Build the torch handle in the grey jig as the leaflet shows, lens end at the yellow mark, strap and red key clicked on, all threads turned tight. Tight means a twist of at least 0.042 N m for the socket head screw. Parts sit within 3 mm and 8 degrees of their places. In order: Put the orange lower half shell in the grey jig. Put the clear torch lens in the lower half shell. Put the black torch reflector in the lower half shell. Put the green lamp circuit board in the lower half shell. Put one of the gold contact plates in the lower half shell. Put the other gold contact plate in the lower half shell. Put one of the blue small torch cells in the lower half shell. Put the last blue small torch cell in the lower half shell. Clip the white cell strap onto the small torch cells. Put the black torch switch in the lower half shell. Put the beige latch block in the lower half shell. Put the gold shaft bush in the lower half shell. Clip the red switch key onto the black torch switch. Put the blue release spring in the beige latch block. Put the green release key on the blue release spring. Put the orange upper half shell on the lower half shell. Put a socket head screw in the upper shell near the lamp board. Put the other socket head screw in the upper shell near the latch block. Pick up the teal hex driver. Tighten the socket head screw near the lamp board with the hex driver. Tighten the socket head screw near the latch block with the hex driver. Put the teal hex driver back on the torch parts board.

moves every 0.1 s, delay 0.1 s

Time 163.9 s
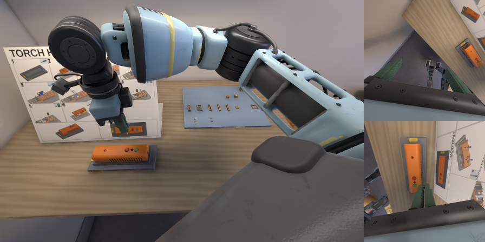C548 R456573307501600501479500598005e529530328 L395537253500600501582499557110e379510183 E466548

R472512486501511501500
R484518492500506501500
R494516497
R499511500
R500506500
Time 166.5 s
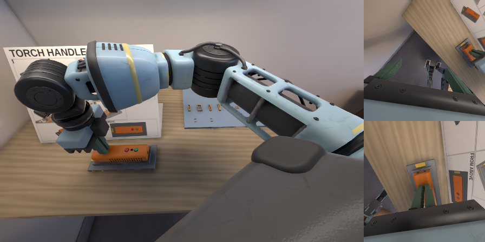C548 R443586300500600501496499600005e516536322 L395537253500600501582499557110e379511183 E466548

hold
R500500500500500500510
R500500500500500500508
hold
hold
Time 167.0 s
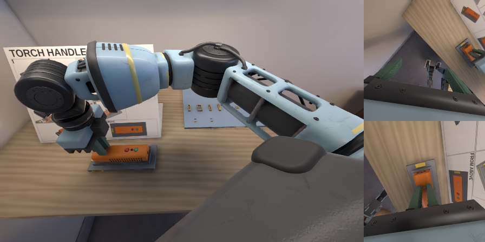C548 R443586300500600501496499600015e516536322 L395537253500600501582499557110e379511183 E466548

hold
hold
R500492501
R504484502
R517482508
R534486517500498500500e532491517
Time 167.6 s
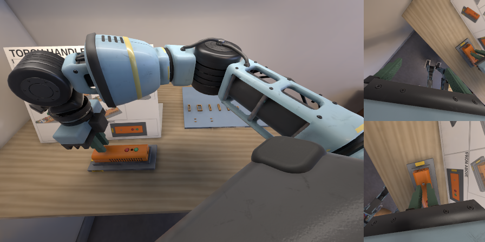C548 R444582301500600501496499600013e517535322 L395537253500600501582499557110e379511183 E466548

R550492525500497500500e550495523
R561497530499496500506e561500523
R565500533499496499500e567503519
R566502534500496499500e570505513
R565503535500496499500e569504506
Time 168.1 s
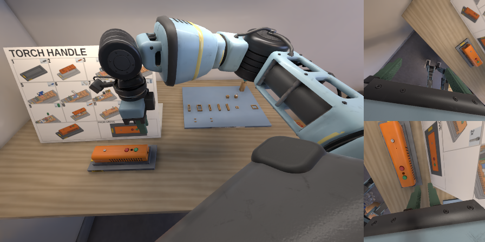C548 R474579316500600501490499600019e545533333 L395537253500600501582499557110e379510183 E466548

R565503537500496499500
R564502537500496500500
R563503538499496500500
R562502540500497499500e558503484
R562502541500497499500e552501481
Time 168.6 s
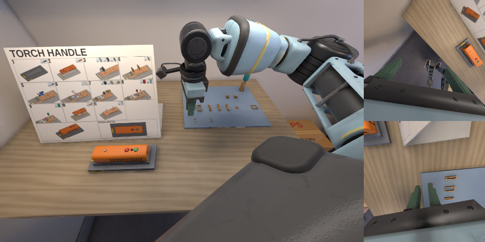C548 R510580337499600500483500598019e583537332 L395537253500600501582499557110e379511183 E466548

R560502543500496499500e545501480
R559503544500496500500e538502480
R558503545500496500500e530502482
R555503544501496499500
R551504542501496499500
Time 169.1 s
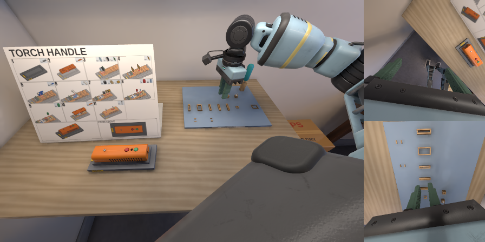C548 R543582361500600500476500597019e606537321 L395537253500600501582499557110e379511183 E466548

R545507536
R534511528500498500500
R523513520501498500500
R512512511
R504510504
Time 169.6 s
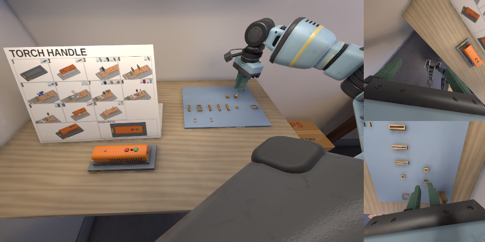C548 R563587376500600500471500596019e612539318 L395537253500600501582499557110e379511183 E466548

hold
R499502500
hold
hold
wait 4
R500505500
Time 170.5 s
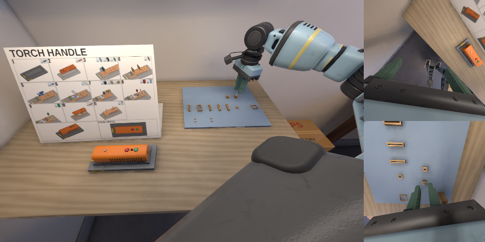C548 R563589377500600500471500596019e612540317 L395537253500600501582499557110e379511183 E466548

R500510500
R500510500
R500507500
R500504500
hold
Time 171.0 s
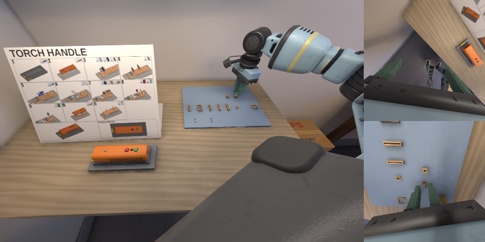C548 R563593377500600500471500596019e612540317 L395537253500600501582499557110e379511183 E466548

hold
R500500500500500500481
hold
hold
hold
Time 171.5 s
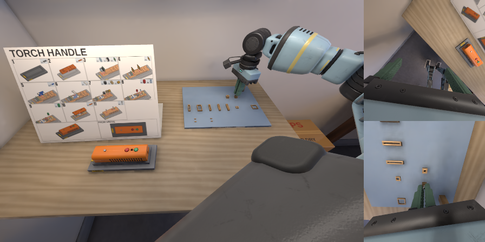C548 R563593377500600501471500596006e612541317 L395537253500600501582499557110e379511183 E466548

hold
hold
R500490500
R499480499
R494476496
R486477490
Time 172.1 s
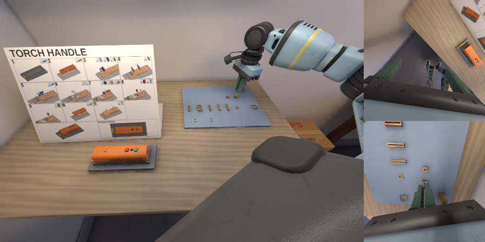C548 R562588376500600501471499596006e612540317 L395537253500600501582499557110e379511183 E466548

R471481479499502500500e494493505
R457486467499504500500e491492507
R447490460500504500500
R443493457500504500500
R442495456499504500500
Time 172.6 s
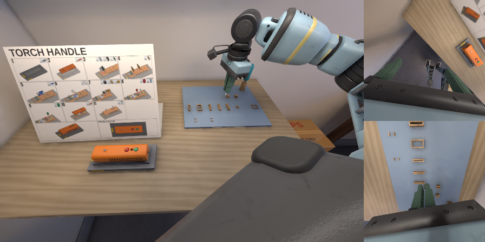C548 R541579361500600501476499597006e608536320 L395536253500600501582499557110e379510183 E466548

R442495456499504500500
R442495456499504500500e460494519
R443495457500504501500e457492517
R442495456500505501500e450494516
R442496457499505500500e443495514
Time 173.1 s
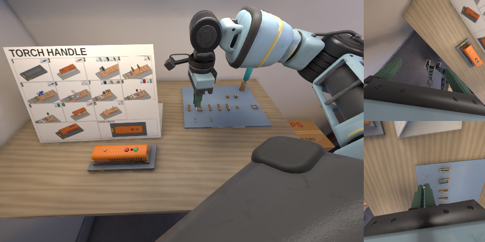C548 R512576339500600501483499599006e588534330 L395537253500600501582499557110e379510183 E466548

R442496457499504500500e441494510
R442495456500504501500e436493504
R443494458500504501500e438493499
R446497459500504501500e439494494
R453502465500504500500e447497491
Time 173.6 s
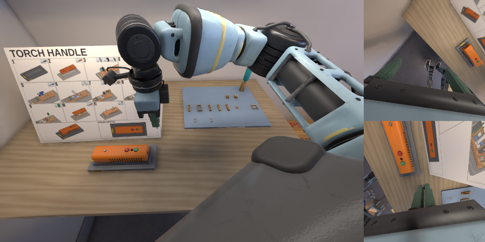C548 R477573313500600501492499600006e553531334 L395537253500600501582499557110e379510183 E466548

R462506471500503500500e458498490
R475512481
R486516490500501501500
R494515496
R499511499
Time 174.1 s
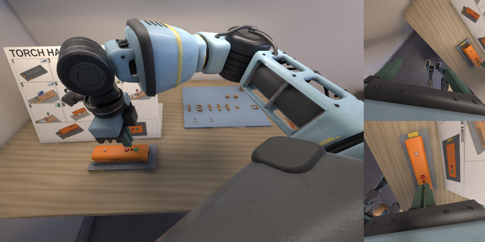C548 R462579301500600501497499600006e533531329 L395537253500600501582499557110e379510183 E466548

hold
hold
R500500501
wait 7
R500500499
R500502499
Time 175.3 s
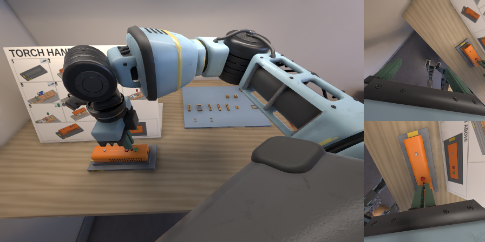C548 R462581301500600501497499600006e533533330 L395537253500600501582499557110e379511183 E466548

R500504500
R500505500
R500505500
R500505500
R500506500
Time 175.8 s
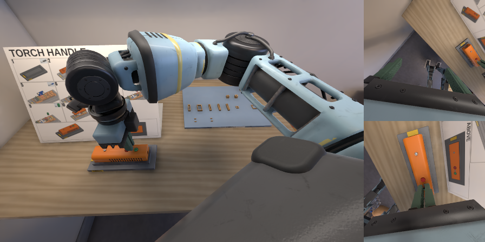C548 R462583301500600501496499600006e533534330 L395537253500600501582499557110e379510183 E466548

R500506500
R500505500
R500504500
hold
hold
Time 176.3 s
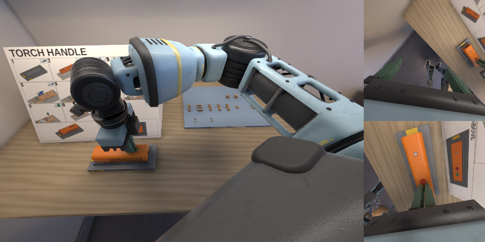C548 R462586301500600501496499600006e533536330 L395537253500600501582499557110e379511183 E466548

hold
R500500500500500500510
R500500500500500500507
hold
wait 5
R501491501
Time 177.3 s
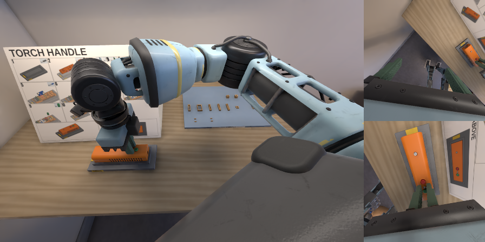C548 R462586301500600501496499600013e533536330 L395537253500600501582499557110e379511183 E466548

R504482503500499500500
R516478513500496500500
R531479525500494500500e536488509
R544481536500491500500
R553485542500489500532
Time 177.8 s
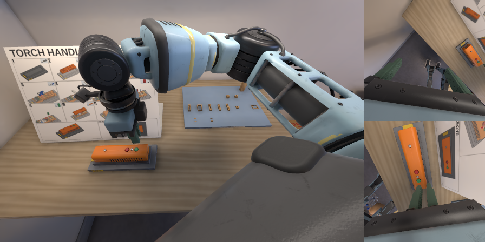C548 R469577307500600501491499600013e542531332 L395537253500600501582499557110e379511183 E466548

R556488545500489500500
R557489545500489499500e563501499
R557489545500489499500e557500494
R556488546500488499500e555500490
R556488546500488500500e549499487
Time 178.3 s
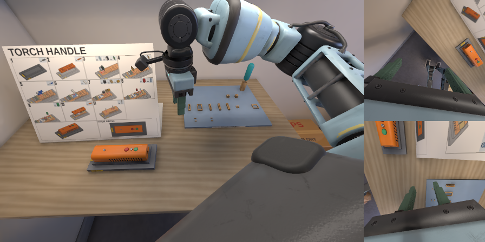C548 R500569331499600501471499596045e575531333 L395536253500600501582499557110e379510183 E466548

R556489546500489500500
R556489546500489499500
R556489546500489499500
R556489546501489499500
R555489545501488500500e519498490
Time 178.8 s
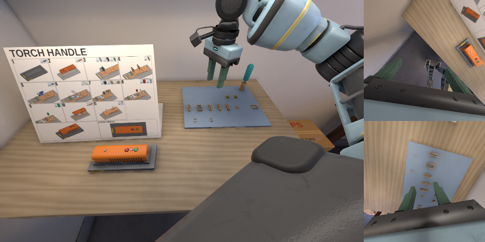C548 R532564357499600500450500587045e598533326 L395537253500600501582499557110e379511183 E466548

R555489546501488500500e511496493
R555489546501489499500e504496496
R552493543501490499500e500497500
R544496537501491499500e496494501
R535501529501493499500e495496503
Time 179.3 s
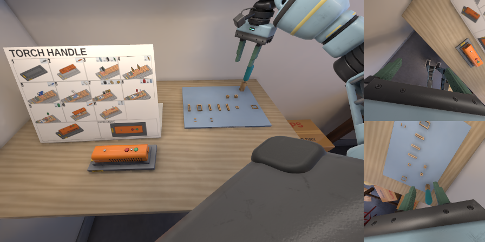C548 R562558381499600500433500574045e604531322 L395537253500600501582499557110e379511183 E466548

R525506522501494499500
R513510513
R504510506
R500506502
hold
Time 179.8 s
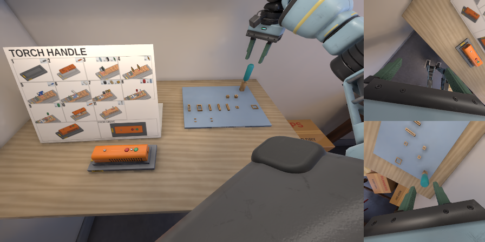C548 R574561390500600500427500568045e602531323 L395537253500600501582499557110e379510183 E466548

hold
hold
hold
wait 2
R500508500
R500516500
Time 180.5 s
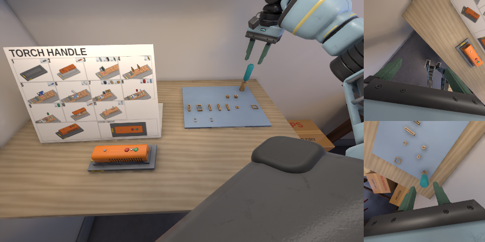C548 R574562391500600500427500568045e602531323 L395537253500600501582499557110e379511183 E466548

R500524500
R500528500
R500527500
R500523500
R500516500
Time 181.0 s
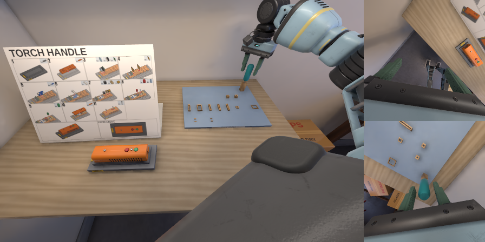C548 R574575391500600500427500568045e605536322 L395537253500600501582499557110e379511183 E466548

R500510500
hold
hold
R500500500500500500460
R500500500500500500460
